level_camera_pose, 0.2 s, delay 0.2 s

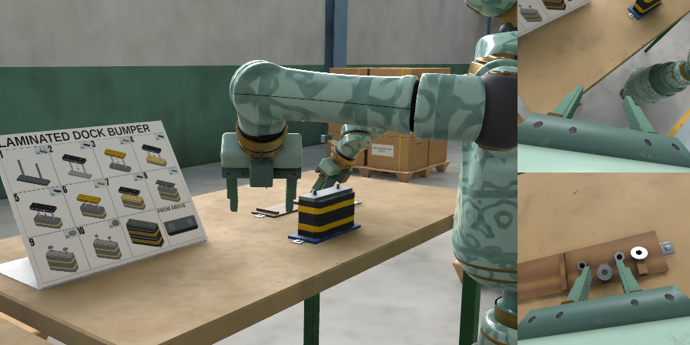R 174 374 1785, -43 82 37, 65 0 76, 45. L 5 210 933, 0 82 57, 100 1 -2, 72. Base. Camera 403, 0 17 98, 100 0 0
R543593696457582537565500576045 L501552483500582557600501498072 B500500500

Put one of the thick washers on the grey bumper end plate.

R543594696457582537565500576000
